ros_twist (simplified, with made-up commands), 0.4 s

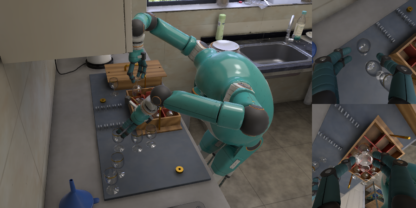R 464 -31 198, 1 1 -100, -70 -71 -1, 39, tips 0 -28 146, 12 27 146, -12 28 146. L 557 251 141, 46 -38 -80, -64 -77 0, 60, tips 0 39 146, 12 -38 146, -12 -37 147. Base. Camera 658 1084 828, -21 -80 -57, -97 24 2

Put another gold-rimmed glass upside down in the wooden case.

right_twist: {linear: {x: 0.001, y: 0.001, z: -0.007}, angular: {x: 0.00, y: 0.02, z: 0.00}}
right_gripper: {position: 0.024}
right_thumb: {thumb_x: 0.000, thumb_y: 0.000, thumb_z: 0.000}
right_index: {index_x: 0.000, index_y: 0.000, index_z: 0.000}
right_middle: {middle_x: 0.000, middle_y: 0.000, middle_z: 0.000}
left_twist: {linear: {x: 0.007, y: -0.005, z: -0.018}, angular: {x: 0.01, y: 0.00, z: 0.00}}
left_gripper: {position: 0.060}
left_thumb: {thumb_x: 0.000, thumb_y: 0.000, thumb_z: 0.000}
left_index: {index_x: 0.000, index_y: 0.000, index_z: 0.000}
left_middle: {middle_x: 0.000, middle_y: 0.000, middle_z: 0.000}
cmd_vel: {linear: {x: 0.000, y: 0.000}, angular: {z: 0.000}}
